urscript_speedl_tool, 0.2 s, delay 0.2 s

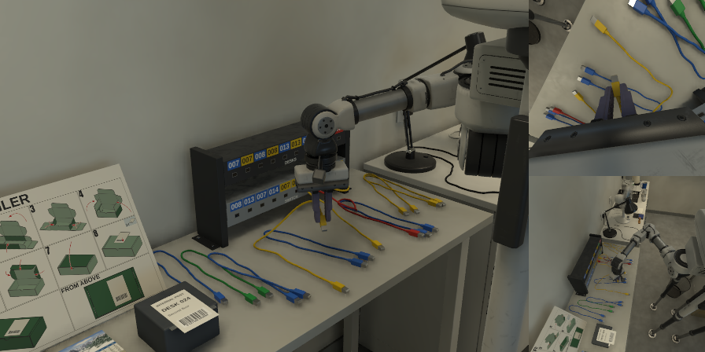R 111 570 1148, 3 100 1, -99 3 -10, 13. Camera 1457, -1 38 93, 100 3 0

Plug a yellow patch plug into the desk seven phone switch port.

speedl(in_tool([-0.089, 0.032, -0.009, -0.32, -0.14, 1.11]), a=5)
rq_move(255)
